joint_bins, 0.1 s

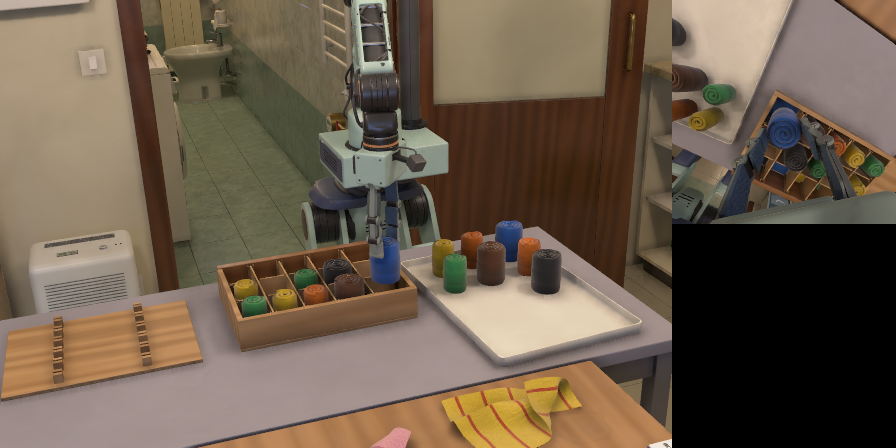R joints 21 36 5 84 -3 60 -60, 564 -165 153, 0 1 -100, 71 -71 0, 56. Torso joints 373. Base. Camera 1948 -633 801, -89 24 -39, 28 96 -5

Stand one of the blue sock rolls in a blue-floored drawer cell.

128 132 128 130 128 122 128 95 128 128 128 128
